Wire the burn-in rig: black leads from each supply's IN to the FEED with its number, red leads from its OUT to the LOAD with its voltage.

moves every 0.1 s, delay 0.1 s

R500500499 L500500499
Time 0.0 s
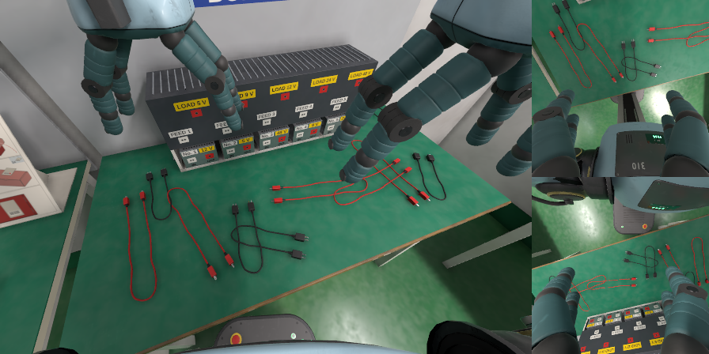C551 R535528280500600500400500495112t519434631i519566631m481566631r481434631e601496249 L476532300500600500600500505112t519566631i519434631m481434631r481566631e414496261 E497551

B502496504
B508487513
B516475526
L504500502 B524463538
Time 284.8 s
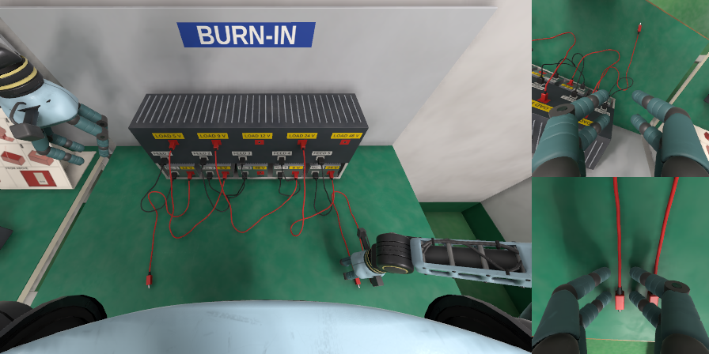C557 R570667274500600500600500508023t519480631i519519631m481520631r481480631e626563253 L415574316500600500409500458028t518522631i519478631m481478631r481522631e377542254 E500557

hold
Rt500504500i500496500r500504500
Rt500504500i500496500m500495500r500504500
Rt500504500i500496500m500494499r500504500
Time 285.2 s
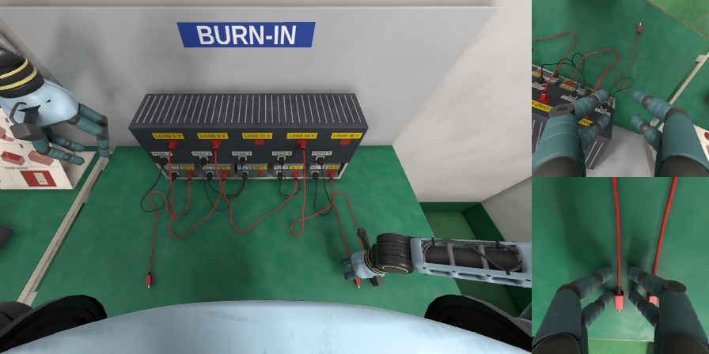C557 R571666274500600500600500508015t519484631i519516631m481519631r481484631e626563253 L415574316500600500409500458028t518522631i519478631m481478631r481522631e377542254 E500557

Rt500504500i500496500r500504500
Rt500504500i500496500m500494499r500504500
Rt500504500i500496500r500504500
Rt500504500i500496500m500495500r500504500
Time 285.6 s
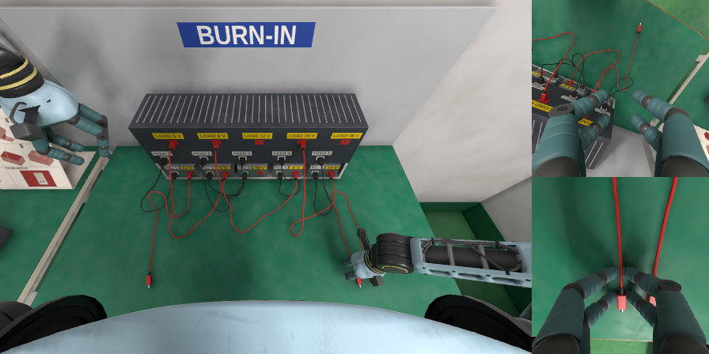C557 R571666274500600500600500508006t519489631i519511631m481516631r481488631e626563253 L415574316500600500409500458028t518522631i519478631m481478631r481522631e377542254 E500557

Rt500504500i500496500m500499500r500499500
Rt500504500i500496500r500499500
Rt500504500i500495500
Rt500505500i500497500
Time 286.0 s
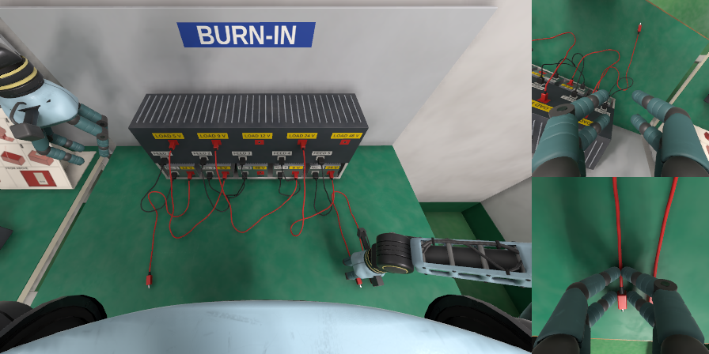C557 R571666274500600500600500508000t519493631i519508631m481516631r481488631e626563253 L415574316500600500409500458028t518522631i519478631m481478631r481522631e377542254 E500557

Rt500506500i500499500
Rt500503499i500497499m500498500r500501500
Rt500519489i500470483m500472486r500527486
Rt500533474i500452457m500453463r500546462
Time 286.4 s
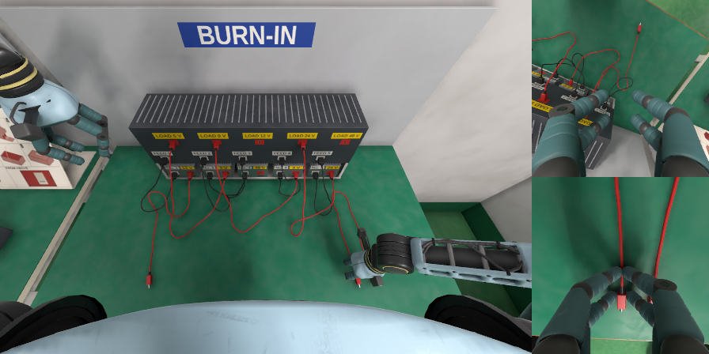C557 R570666274500600501600500508000t519495632i519510632m481515631r481488631e626563253 L415575316500600500409500458028t518522631i519478631m481478631r481522631e377542254 E500557

Rt500541460i500448434m500448441r500550440
R500500499r500549440
R500496499t500538462
R500491499t500538464i500451436
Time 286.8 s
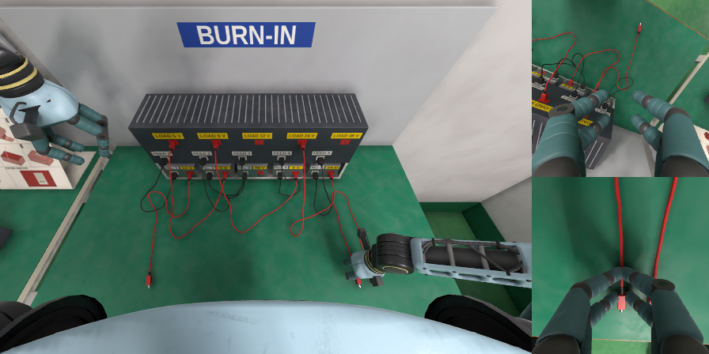C557 R570666274500600500600500508000t519498630i519506631m481513631r481491630e626563253 L415574316500600500409500458028t518522631i519478631m481478631r481522631e377542254 E500557

R500484499r500549441
R500479499
R500475499
R500478499
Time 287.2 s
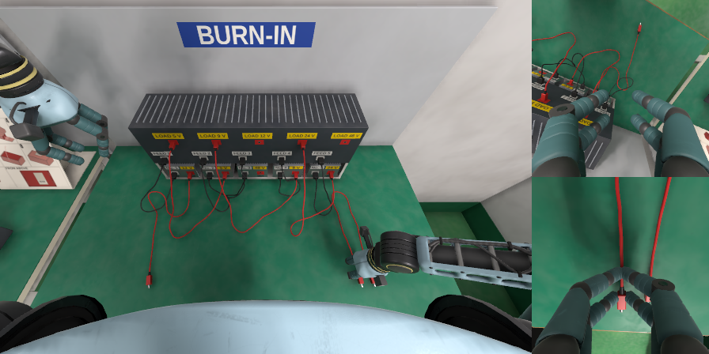C557 R570661274500600500600500508000t519498630i519506631m481513631r481491630e627561250 L415574316500600500409500458028t518522631i519478631m481478631r481522631e377542254 E500557

R500486499
hold
hold
hold
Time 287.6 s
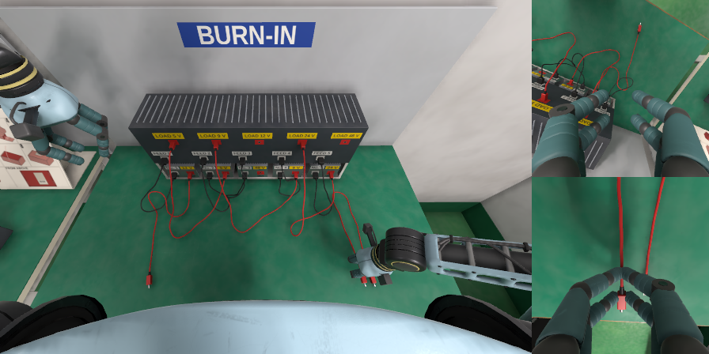C557 R570657274500600500600500508000t519498630i519506631m481513631r481491630e628559247 L415574316500600500409500458028t518522631i519478631m481478631r481522631e377542254 E500557

hold
hold
hold
R499500499
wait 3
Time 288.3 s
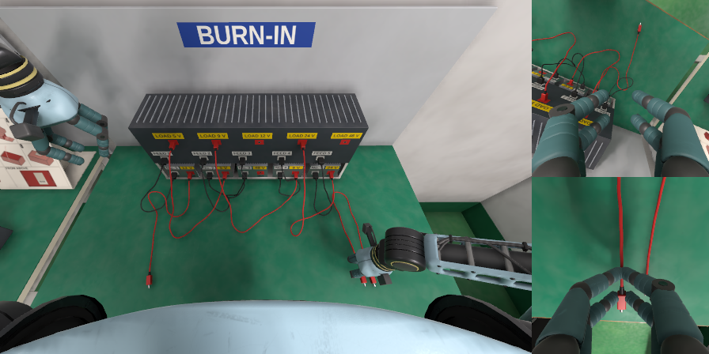C557 R570657274500600500600500508000t519498630i519506631m481513631r481491630e628559248 L415574316500600500409500458028t518522631i519478631m481478631r481522631e377542254 E500557

R488494503500493500500
R474489507500485500500
R457482513499472500500
R446478516499463500500
R441476518499456500500
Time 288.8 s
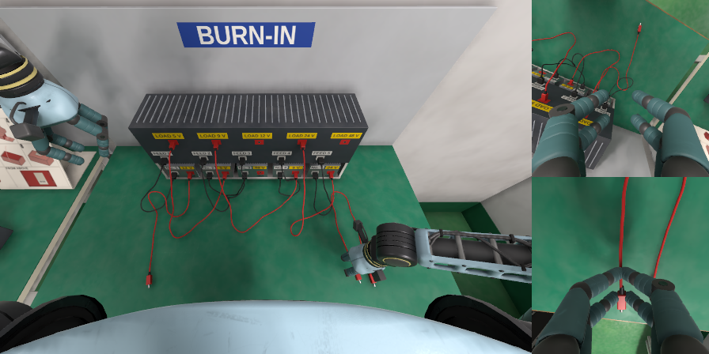C557 R564654276500600500598500522000t519498630i519506631m481513631r481491630e626561254 L415574316500600500409500458028t518522631i519478631m481478631r481522631e377542254 E500557

R441476517499453500500e464512563
R444477515499451500500e459506561
R446477515499451500500
R449478514499451499500
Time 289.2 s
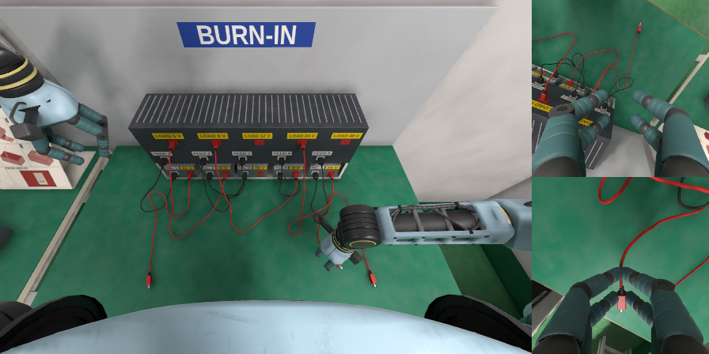C557 R545647282501600499574500567000t519498630i519506631m481513631r481491630e616566273 L415575316500600500409500458028t518522631i519478631m481478631r481522631e377542254 E500557

R450479514500451499500
R451480514500451499500
R452480514500452500500e451489536
R453480513499452500500
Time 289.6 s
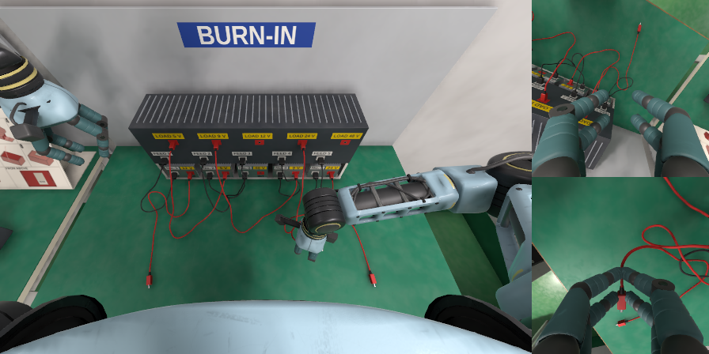C557 R528640287503600499527500596000t519498630i519506631m481513631r481491630e600566289 L415575316500600500409500458028t518522631i519478631m481478631r481522631e377542253 E500557

R454481514500452499500
R454482516500451499500
R455484520500451499500
R459489527500452500500
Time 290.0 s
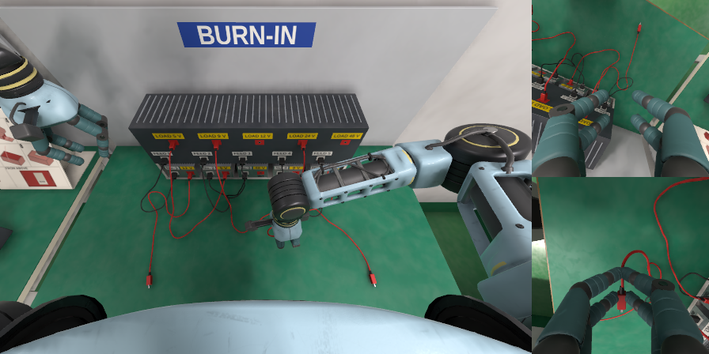C557 R513634292505600500473501596000t519498630i519506631m481512631r481491630e584562299 L415575316500600500409500458028t518522631i519478631m481478631r481522631e377542253 E500557

R465494534501453500500e466490509
R474502542501453500500e473492506
R483509549501453500500e479495504
R491517556501452500500e485500502
